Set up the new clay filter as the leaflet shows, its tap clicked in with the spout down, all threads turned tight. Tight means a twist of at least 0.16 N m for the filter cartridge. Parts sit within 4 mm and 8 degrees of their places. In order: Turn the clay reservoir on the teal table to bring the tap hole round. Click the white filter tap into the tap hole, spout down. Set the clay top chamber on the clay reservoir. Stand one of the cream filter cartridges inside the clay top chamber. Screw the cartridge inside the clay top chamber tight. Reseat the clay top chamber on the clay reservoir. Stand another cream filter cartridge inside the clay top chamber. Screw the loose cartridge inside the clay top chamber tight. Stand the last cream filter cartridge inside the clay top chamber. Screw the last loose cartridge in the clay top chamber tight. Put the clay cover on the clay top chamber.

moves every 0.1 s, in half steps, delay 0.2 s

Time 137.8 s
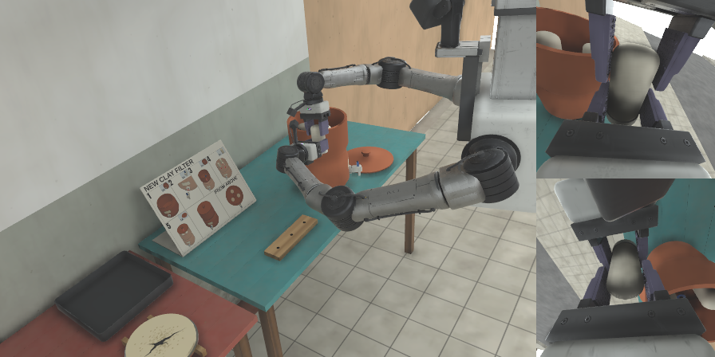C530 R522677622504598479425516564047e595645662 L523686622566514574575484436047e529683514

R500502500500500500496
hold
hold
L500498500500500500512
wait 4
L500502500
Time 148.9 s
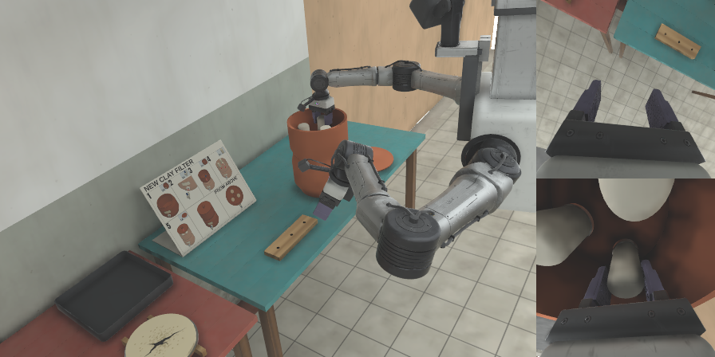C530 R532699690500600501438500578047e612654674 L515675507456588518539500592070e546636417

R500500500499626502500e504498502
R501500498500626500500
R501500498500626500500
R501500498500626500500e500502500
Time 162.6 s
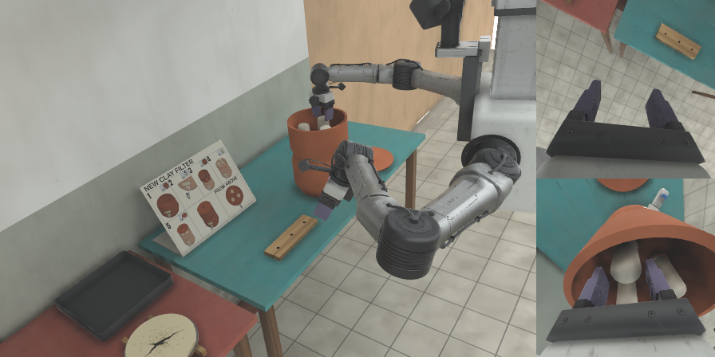C530 R533690691500600500569500427058e612652674 L515675506456588518539500592070e546637417

R598482563501418498500e590496535
R608516561501420498500e596508536
R606548556500422500500
R597574547498430499500
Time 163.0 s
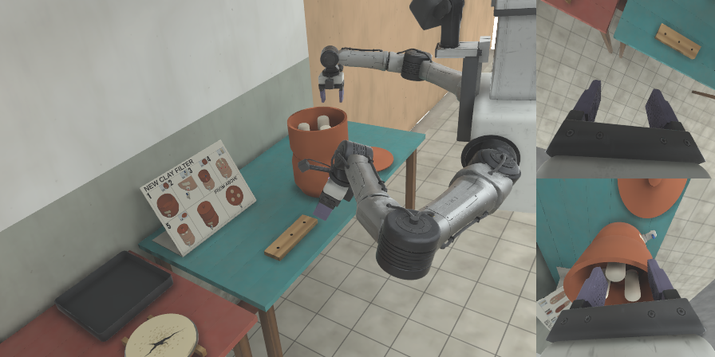C530 R547679701500600501597501478067e625647680 L515675507457588519539500592070e546637417

R585590541500436500500
R570606534501440498500
R558616531500446500500
R546622525500450500500e530530501
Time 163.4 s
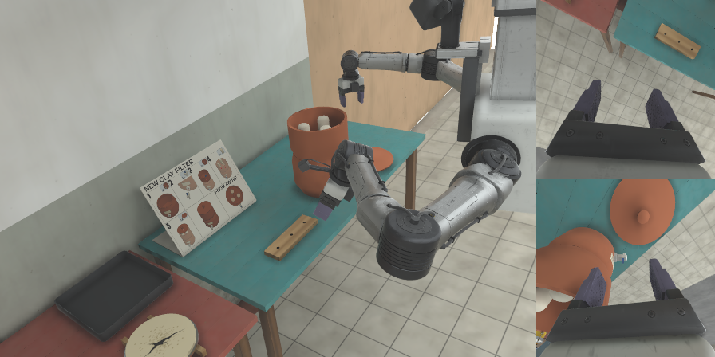C530 R569696712499600500594500533068e647654685 L515675507456588519539500592070e546637417

R533628523500454500500e514528498
R523628518500458500500e495534497
R513628515500462500500e484548492
R508610511500470500500e480544490
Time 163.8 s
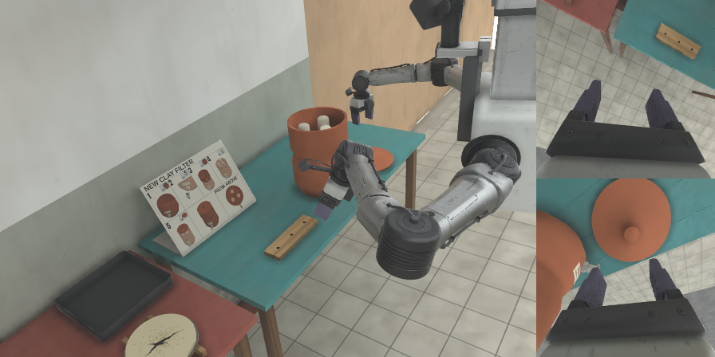C530 R577718717500600500579500561068e651659685 L515675507456588518539500592070e546637417

R504582506500478500500e479532492
R500546504502486501500
R500518504
hold
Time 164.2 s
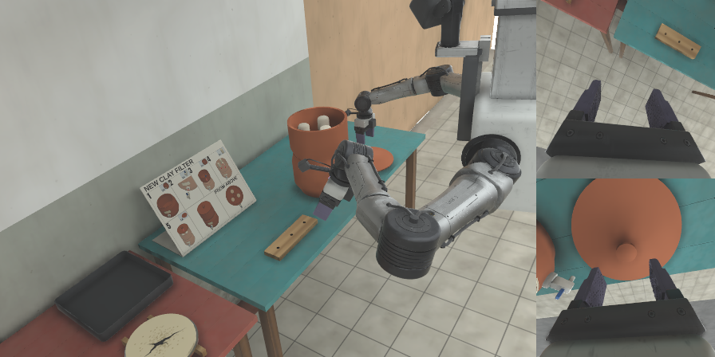C530 R580742719500600500563500578068e647668683 L515675506457588518539500592070e546637417

R500500500
hold
hold
R500516500
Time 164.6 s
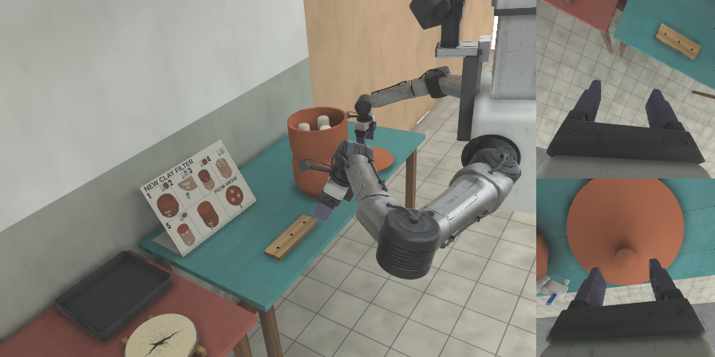C530 R580743720500600500561500579068e647668683 L515675507456588518539500592070e546637417

R503536499
R504558497
R502568496500500500460
R501558498
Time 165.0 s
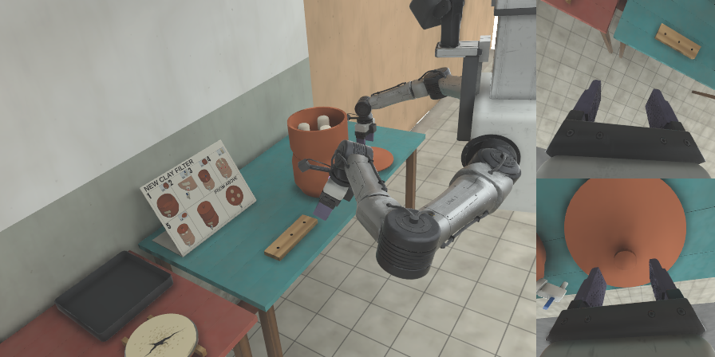C530 R580748720500600500562500579068e645671682 L515675507456588518539500592070e546637417

R500538500
R501518503
hold
hold
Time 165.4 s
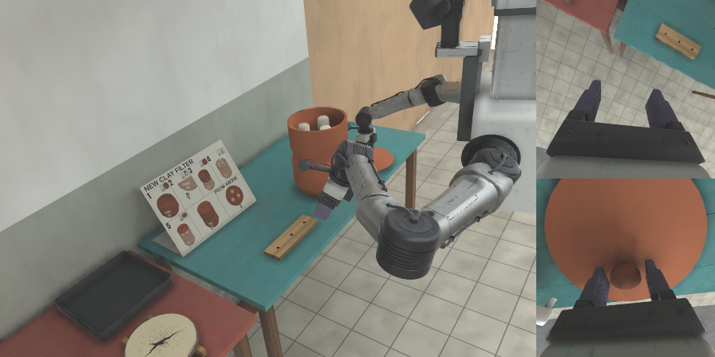C530 R580758719500600500562500579052e643676681 L515675506456588518539500592070e546637417

hold
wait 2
R500490500
R500476500
R499446502
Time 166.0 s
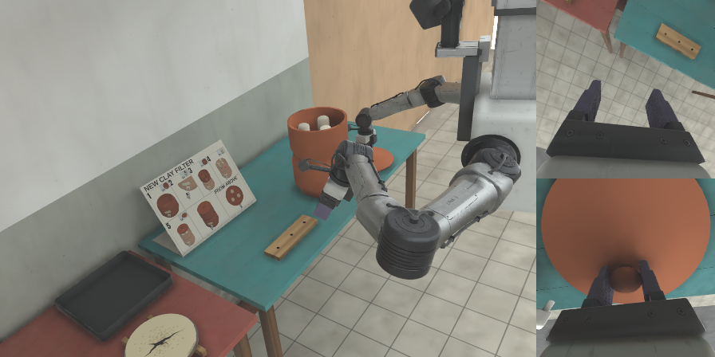C530 R580758719500600500562500579041e642676681 L515675506456588518539500592070e546637417

R498412504
R500378504e537442520
R503364499e540440517
R504358497e540444513
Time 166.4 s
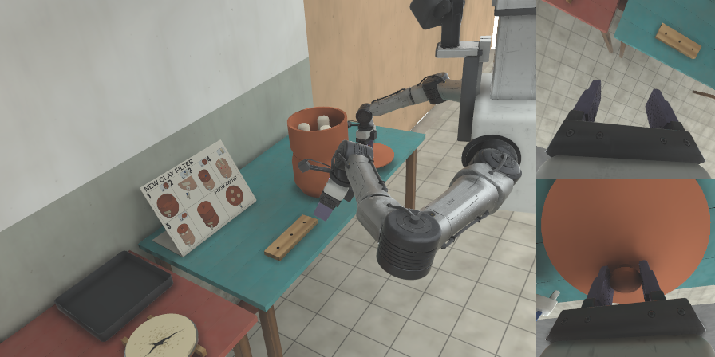C530 R581748719500600500562500579041e648669683 L515675506456588518539500592070e546637417

R504360497e536452509
R504358497e530450508
R504358497
R502358496
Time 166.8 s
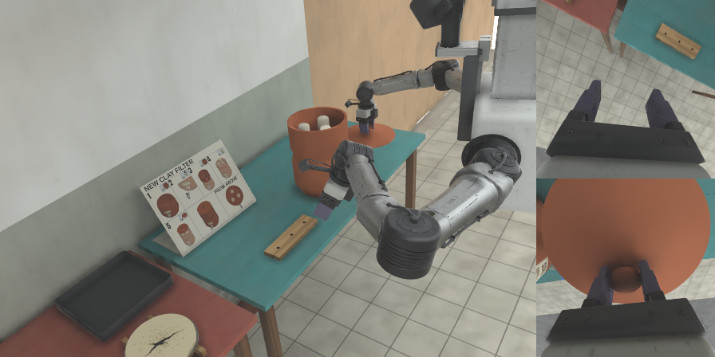C530 R582724718500600500562499579041e654661685 L515675506457588518539500592070e546636417

R498358495
R487360489
R475366483
R454380471
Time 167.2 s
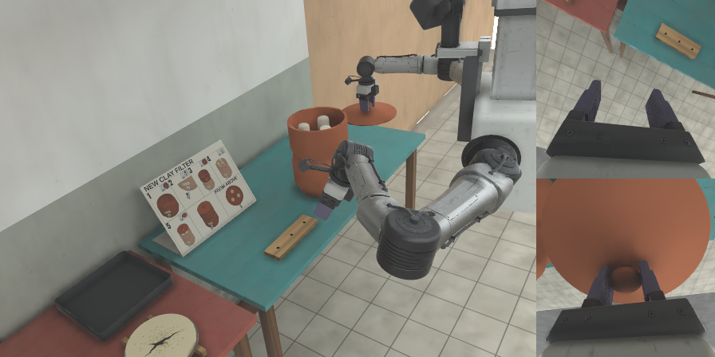C530 R582693716500600500562500579041e657651686 L515675506456588518539500592070e546637417

R434398457e436464495
R413428442e422468491
R399454433e411478486
R392480430e405488481
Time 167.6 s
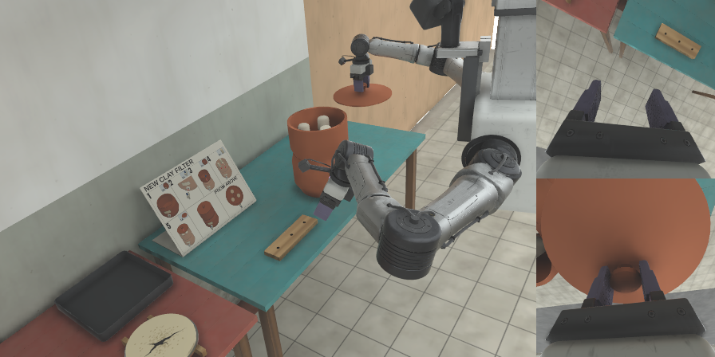C530 R575674711500600500562500579041e649647685 L515675506456588518539500592070e546637417

R390494429e403490475
R390504429
R390508429
R395512429
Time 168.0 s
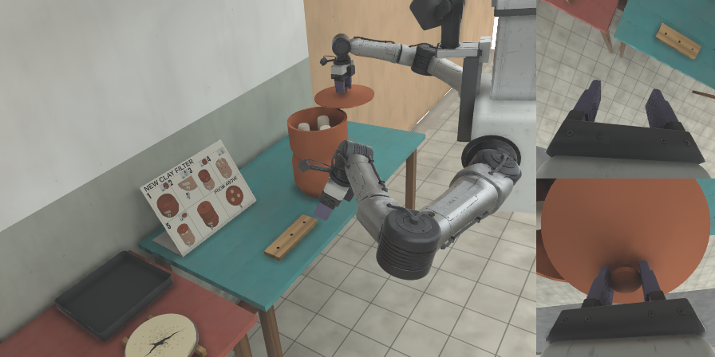C530 R553669697500600500562500579041e631644682 L515675506456588518539500592070e546637417

R404510436
R427508453
R452500470
R478496490
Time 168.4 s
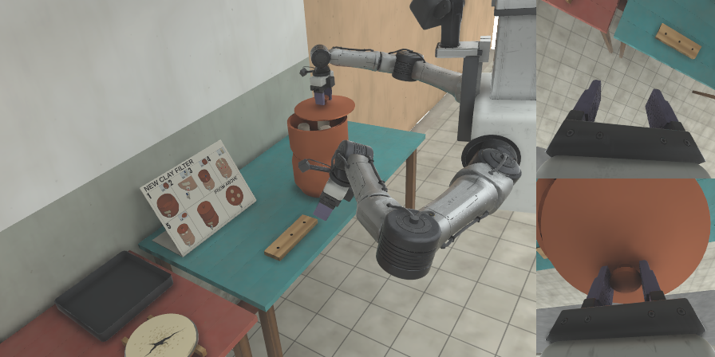C530 R530674681500600500562500579041e607644671 L515675506456588518539500592070e546637417

R494492499
hold
hold
hold
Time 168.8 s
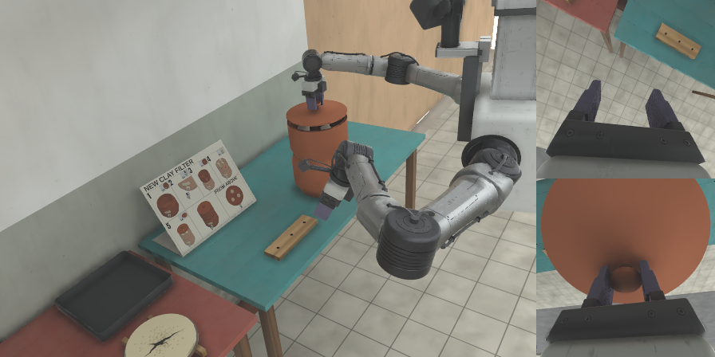C530 R525674678500600500562500579041e605645670 L515675506457588518539500592070e546637417

hold
hold
R498490504
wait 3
R497502501
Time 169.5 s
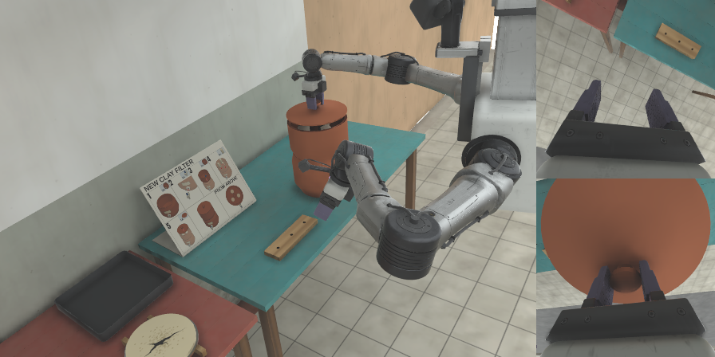C530 R525674678500600500562500579041e605644669 L515675506457588518539500592070e546637417

R497510501
R497518501
R500518500e505506504 Le501500498
R499514502e505500503
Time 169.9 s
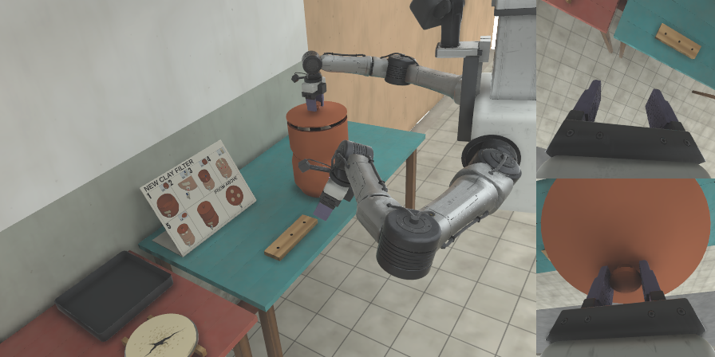C530 R525676678500600500562500579041e605645670 L515675506457588518539500592070e546637417

R499506502
hold
hold
R499492502
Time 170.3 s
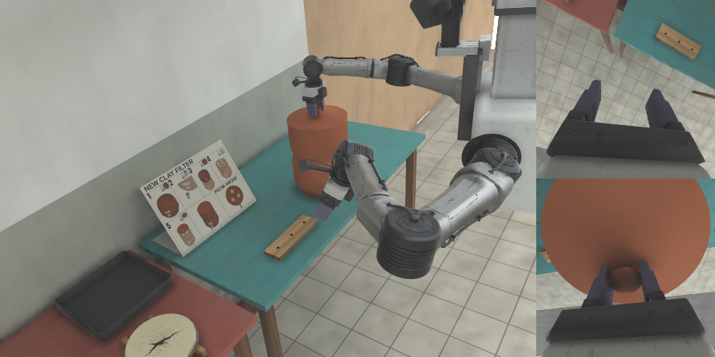C530 R525681678500600500562500579041e605647670 L515675506457588518539500592070e546636417

hold
R499498502500500500512
hold
hold
hold
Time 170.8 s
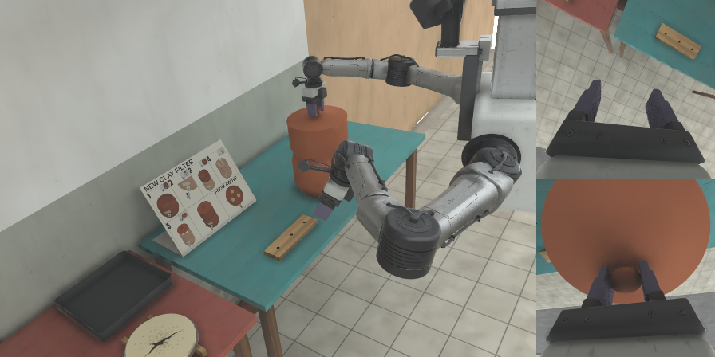C530 R525681678500600500562500579041e605647670 L515675506457588518539500592070e546636417

R500502500500500500500
hold
R500500500500500500513
R500490500
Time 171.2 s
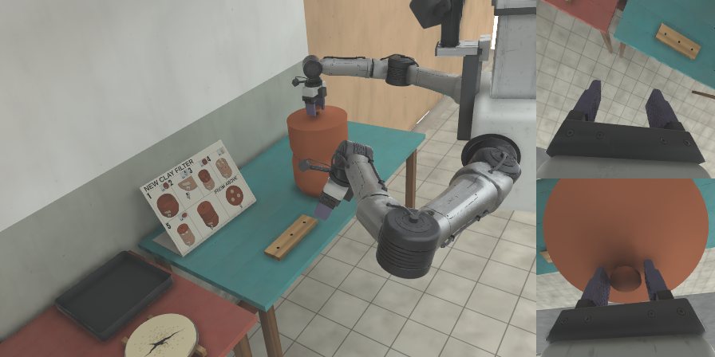C530 R525680678499600500562500579053e605647670 L515675506456588518539500592070e546636417

R500476500
R504456495
R514442489
R538446476
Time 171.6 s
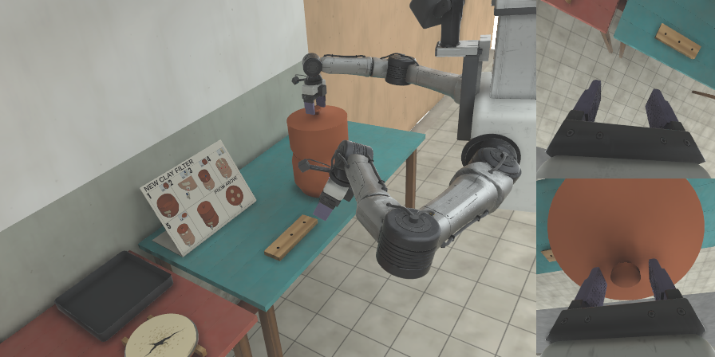C530 R525677678499600500562500579066e605646670 L515675506456588518539500592070e546636417

R561462461
R582480446e570500539
R592490438e579502538
R595494437e579502534
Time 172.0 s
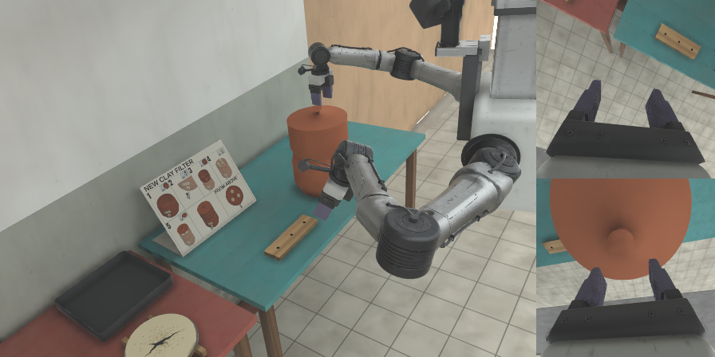C530 R534667672499600501562500579066e611643673 L515675507457588519539500592070e546636417

R589494441e566494525
R567496454e554484517
R543498470
R520500485
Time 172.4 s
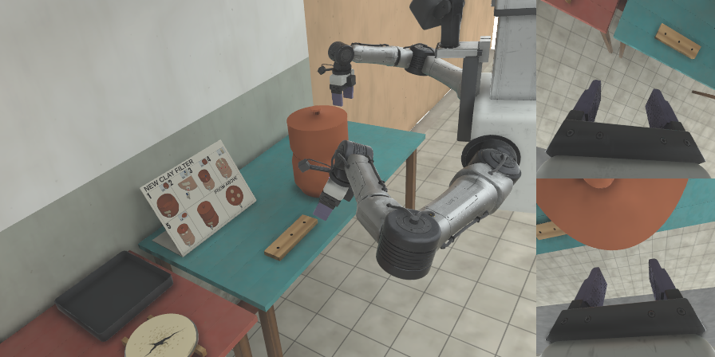C530 R554666659499600501562500579066e629641681 L515675506456588519539500592070e546637417

hold
hold
hold
hold
hold
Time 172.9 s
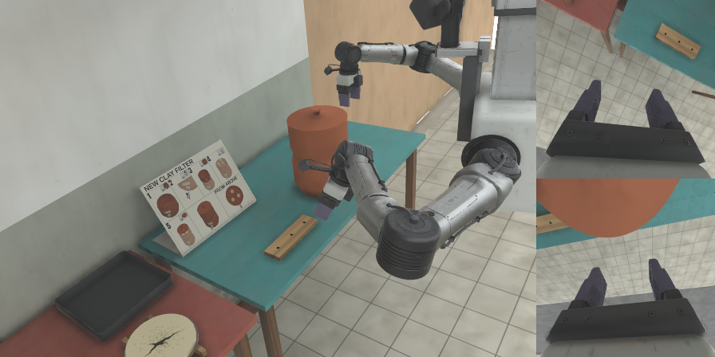C530 R556665657499600500562500579066e631641681 L515675506456588518539500592070e546637417

R501500498
hold
hold
R500502500
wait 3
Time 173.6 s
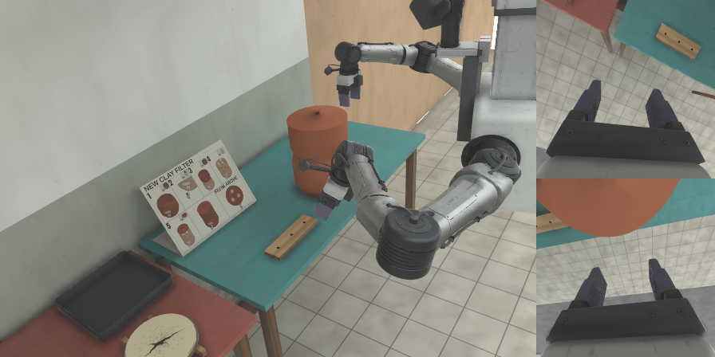C530 R556666657500600500562500579066e631641681 L515675507456588518539500592070e546637417

hold
hold
hold
hold
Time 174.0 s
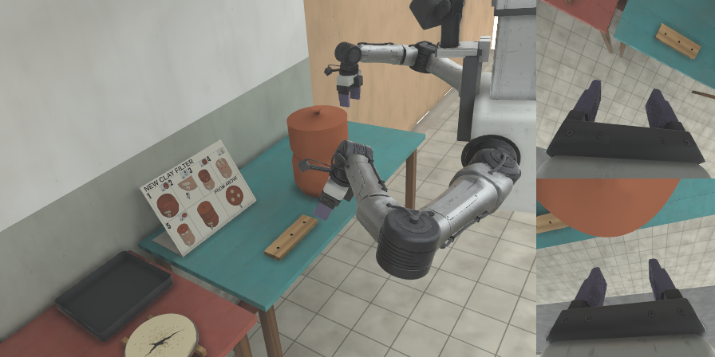C530 R556666657500600500562500579066e631641681 L515675507456588518539500592070e546637417

hold
hold
hold
hold
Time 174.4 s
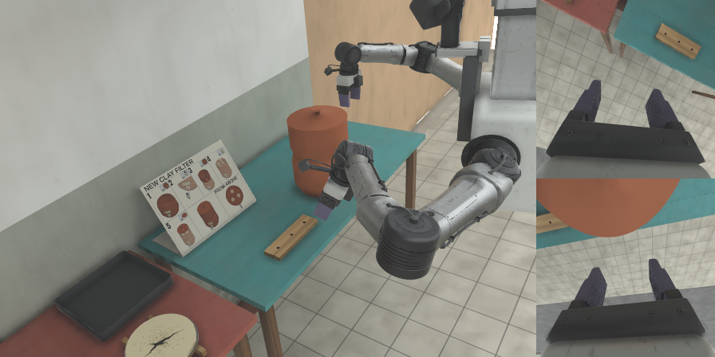C530 R556666657500600500562500579066e631641681 L515675507456588518539500592070e546637417

done
